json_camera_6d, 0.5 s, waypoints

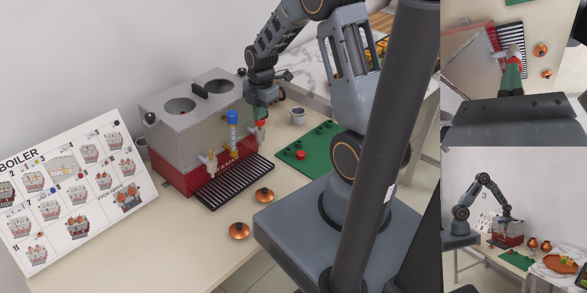R 120 -98 1141, 5 77 63, 67 44 -59, 0. Base. Camera 1604, -5 -77 -63
{"arm": {"position": [0.120, -0.098, 1.141], "rotation": [0.737, -0.456, 0.499, 0.674, 0.439, -0.595], "gripper": 0.000}, "base": [0.000, 0.000, 0.000]}

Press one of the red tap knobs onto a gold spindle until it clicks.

{"arm": {"position": [0.121, -0.084, 1.153], "rotation": [0.737, -0.455, 0.499, 0.674, 0.440, -0.593], "gripper": 0.000}, "base": [0.000, 0.000, 0.000]}
